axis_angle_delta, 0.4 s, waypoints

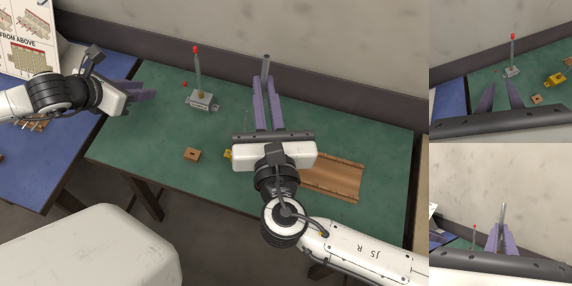R 560 -72 321, 94 33 -5, 33 -94 -1, 12. L 586 215 173, 67 -22 -71, -31 -95 0, 32. Camera 174 -123 797, 45 18 -87, 31 -95 -4

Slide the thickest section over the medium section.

right position: 0.0 2.2 -0.4; rotation: 0.13 -0.96 0.24 3.1; gripper: 0.8
left position: 0.0 0.0 0.0
